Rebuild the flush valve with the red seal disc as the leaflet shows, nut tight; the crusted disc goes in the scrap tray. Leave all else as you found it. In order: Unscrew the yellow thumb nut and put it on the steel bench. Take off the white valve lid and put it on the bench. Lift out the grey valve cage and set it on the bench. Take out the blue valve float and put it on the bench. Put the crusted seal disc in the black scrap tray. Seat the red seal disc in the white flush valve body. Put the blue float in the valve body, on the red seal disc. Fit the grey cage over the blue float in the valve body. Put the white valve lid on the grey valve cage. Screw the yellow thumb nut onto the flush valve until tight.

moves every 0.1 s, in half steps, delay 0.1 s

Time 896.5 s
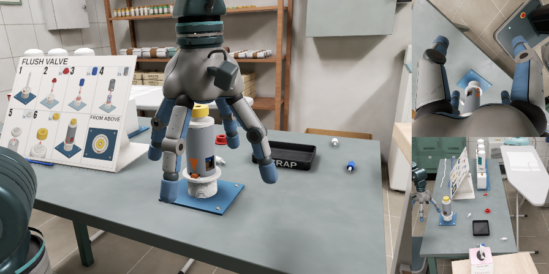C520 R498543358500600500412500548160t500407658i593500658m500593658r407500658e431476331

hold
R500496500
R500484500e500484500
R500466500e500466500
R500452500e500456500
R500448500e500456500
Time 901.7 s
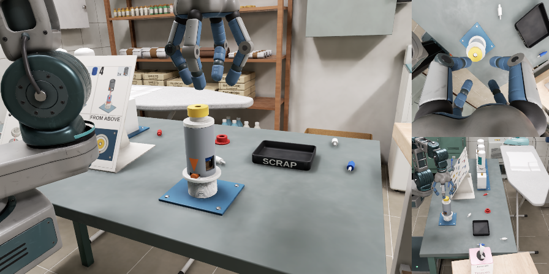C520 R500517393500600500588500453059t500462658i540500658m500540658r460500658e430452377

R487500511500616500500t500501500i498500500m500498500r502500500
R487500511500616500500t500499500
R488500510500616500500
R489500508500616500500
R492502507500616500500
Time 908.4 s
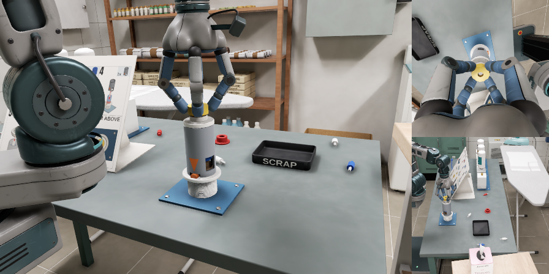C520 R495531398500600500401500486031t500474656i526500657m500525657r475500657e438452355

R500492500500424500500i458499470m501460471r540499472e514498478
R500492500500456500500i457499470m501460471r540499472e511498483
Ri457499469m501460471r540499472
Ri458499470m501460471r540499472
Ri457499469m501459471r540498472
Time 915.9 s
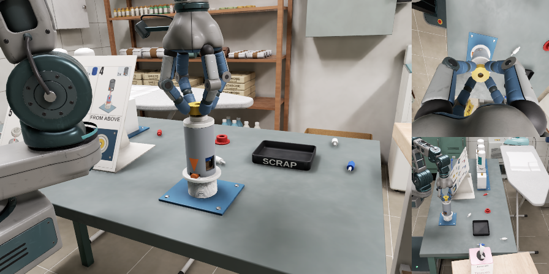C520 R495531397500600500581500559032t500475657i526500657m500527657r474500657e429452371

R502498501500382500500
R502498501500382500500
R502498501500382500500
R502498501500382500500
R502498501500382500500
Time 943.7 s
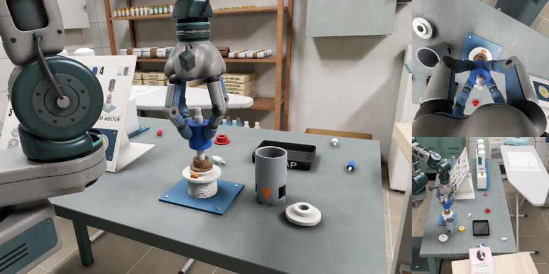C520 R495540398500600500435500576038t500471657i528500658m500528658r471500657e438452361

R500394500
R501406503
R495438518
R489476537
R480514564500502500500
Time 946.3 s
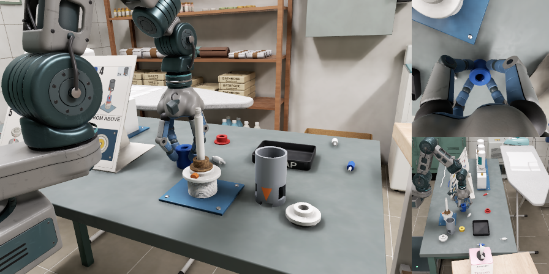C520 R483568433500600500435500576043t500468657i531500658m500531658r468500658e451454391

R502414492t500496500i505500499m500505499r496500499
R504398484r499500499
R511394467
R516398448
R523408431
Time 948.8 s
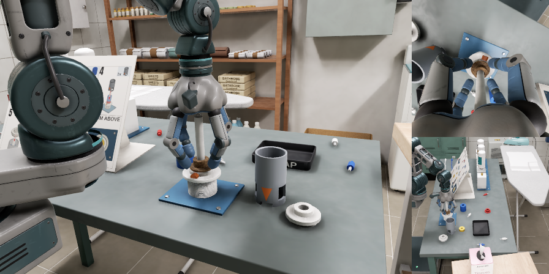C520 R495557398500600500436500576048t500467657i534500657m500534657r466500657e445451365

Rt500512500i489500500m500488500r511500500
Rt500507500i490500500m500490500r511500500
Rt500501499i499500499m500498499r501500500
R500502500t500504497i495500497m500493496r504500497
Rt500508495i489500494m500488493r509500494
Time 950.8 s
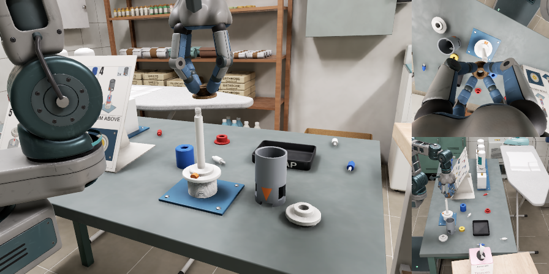C520 R500523402500600500435500576026t500478657i523500657m500523657r477500656e440452362

R574558562
R576560563
R576562563
R574564562
R572564561
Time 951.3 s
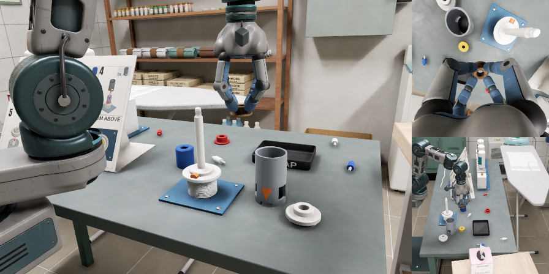C520 R519537418499600500436500577026t500478657i523500657m500523657r477500656e461455379

R572564561501502498500
R572566561
R567566558
R555558545
R540546535
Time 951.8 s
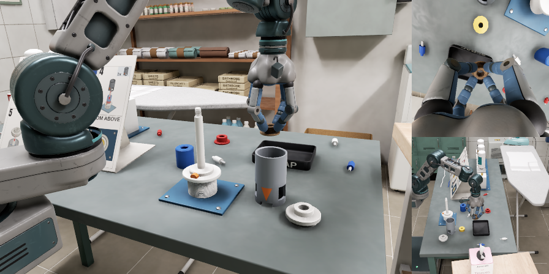C520 R537554433499600499436500577026t500478657i523500657m500523657r477500656e480469395

R523526521
hold
hold
hold
hold
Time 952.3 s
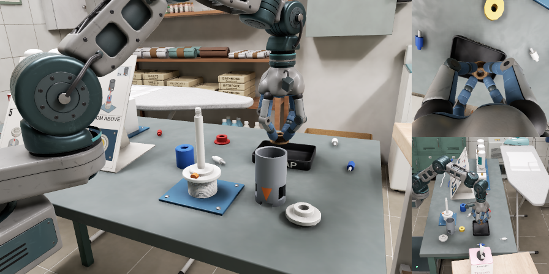C520 R543561438500600500436500577026t500478657i523500657m500523657r477500656e485476399

R501524494
R502548492
R501554494
R501544498t500508497m501485493
R500524500
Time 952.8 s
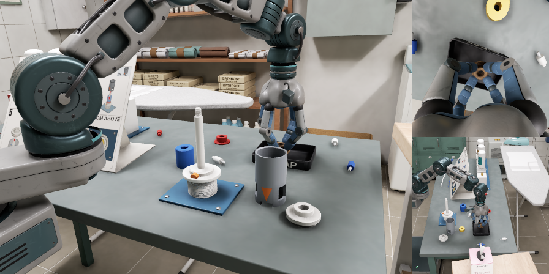C520 R543568437500600500436500577026t500478657i523500657m500523657r477500656e487477399

R500510500
hold
hold
hold
R500500500500498500500t500504498i494500497m500492497r505500498
R500500500500496500500t500499500i501500500m500500501r501500500
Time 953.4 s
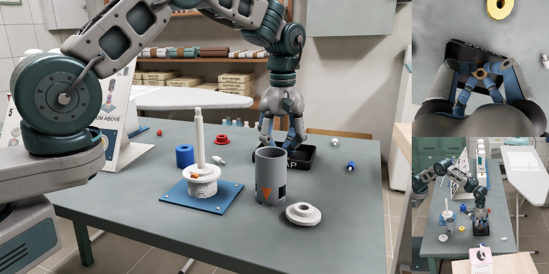C520 R543571437500600500436500577026t500478657i522500657m500523657r477500656e488478400

Rt500498500i502500500m500502500r498500500
R500496500t500496500i504500500m500504500r496500500
R500474500t500491500i508500500m500508499r491500500
R495446504m500508499r491500500
R476430524r495500500
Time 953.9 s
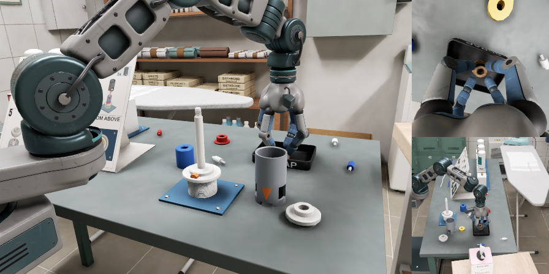C520 R543568437500600500435500576039t500470657i529500657m500529658r471500657e487478399

R452432547m500502500
R432454568
R423478577500502500500
R419498581
R419508581r500500501
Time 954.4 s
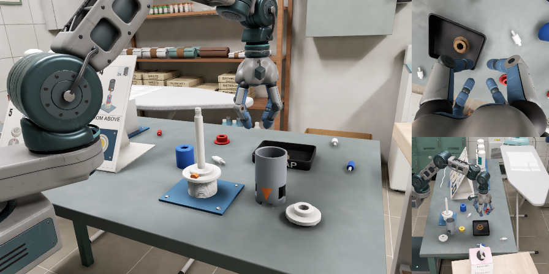C520 R528556452500600500436500577046t500467657i532500657m500533657r468500657e477471404

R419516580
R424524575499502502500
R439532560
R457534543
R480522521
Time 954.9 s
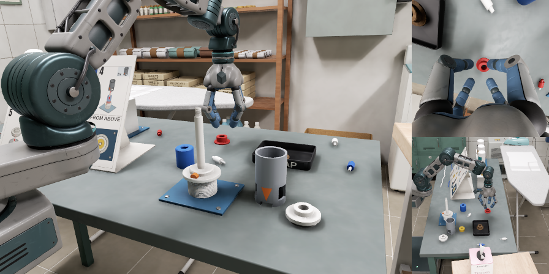C520 R508563471500600499437500577046t500467657i532500657m500533657r467500658e467473417

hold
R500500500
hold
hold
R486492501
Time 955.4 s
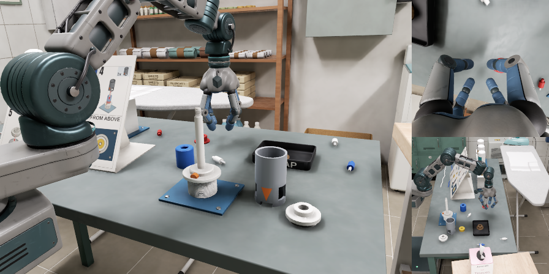C520 R508564472500600500436500577046t500467657i532500657m500533657r467500658e467473418

R469486506
R449488511
R440496511
R447508510
R462514507
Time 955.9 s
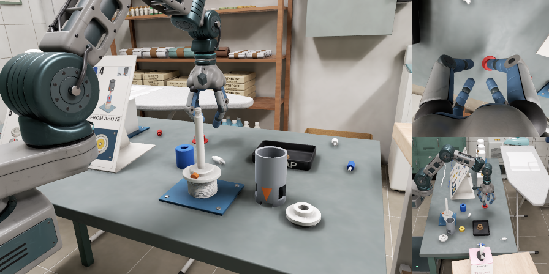C520 R497562474500600500436500577046t500467657i532500657m500533657r467500658e462470418

R482510504
hold
R498500499
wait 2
R496520500
R488538501
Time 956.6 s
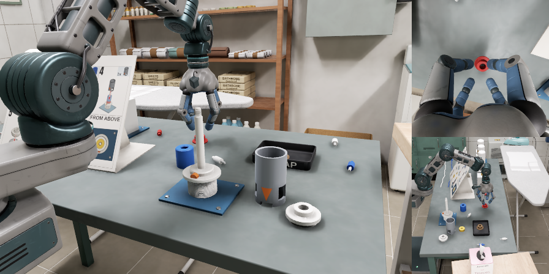C520 R493564475500600500436500577046t500467657i532500657m500533657r467500658e460469418

R490544502
R496534503
R500520500
hold
hold
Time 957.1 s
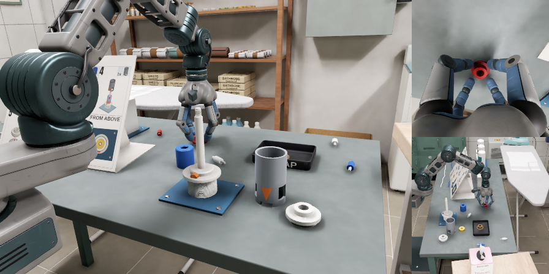C520 R492572475500600500436500577046t500467657i532500657m500533657r467500658e460471421

hold
R501500498
Rt500512500i488500500m500489500r513500500
R500500500500496500500m500488500
Rt500512500i488500500m500488500r513500500
Rt500503500i499500500m500499500r502500499
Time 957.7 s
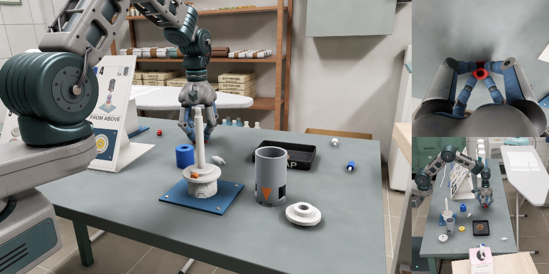C520 R492572475500600500435500576029t500477658i524500658m500525658r476500659e460471421

Rt500503498i494500497m500495497r507500496
Rt500507496i489500494m500489494r512500493
Rt500509495i485500492m500485492r516500492
Rm500486493r515500493
R501488489
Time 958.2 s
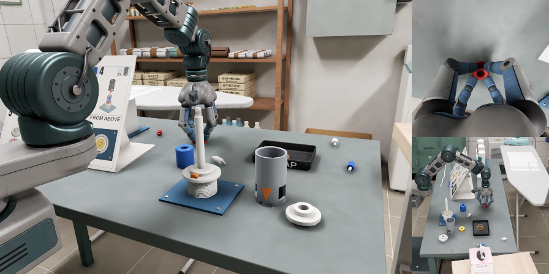C520 R492572475500600500435500576027t500478657i523500657m500524657r478500658e460471421

R502470471i486500494m500486494
R503450447
R503436427
R501428417500500500500
R503428413
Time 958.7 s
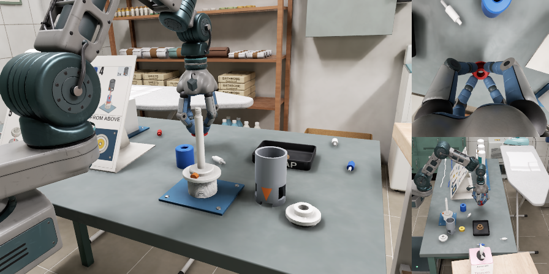C520 R492561463500600500435500576027t500478657i523500657m500524657r478500658e458464411

R505430410
R503430409
R502430406e477474411
R502432406e476480413
R505434405497502501500
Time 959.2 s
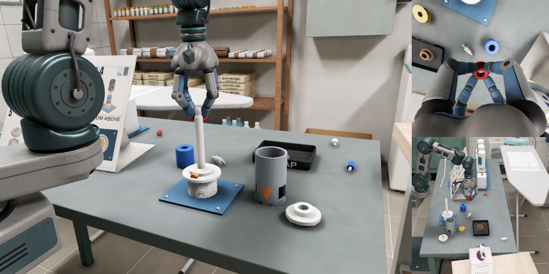C520 R493543439500600501435500576027t500478657i523500657m500524657r478500658e452454388

R504436407
R503438404
R505440401499500502500
R505446401
R503456400
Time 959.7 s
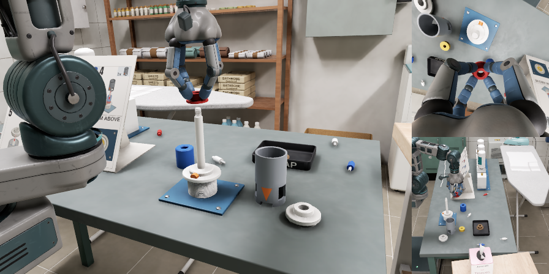C520 R494527414500600501436500577027t500478657i523500657m500524657r478500658e443451366

R503476413
R503504438
R502518467
hold
hold
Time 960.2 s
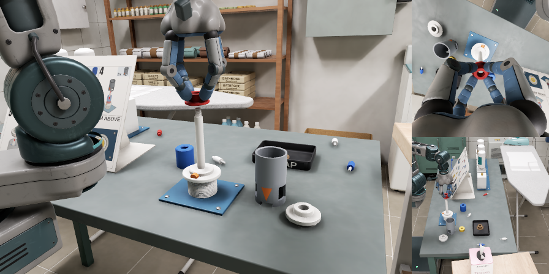C520 R495525398500600500436500577027t500478657i523500657m500524657r478500658e437452355

hold
hold
R502514501
R503528499
R503536499500502500500i486501494r514501494
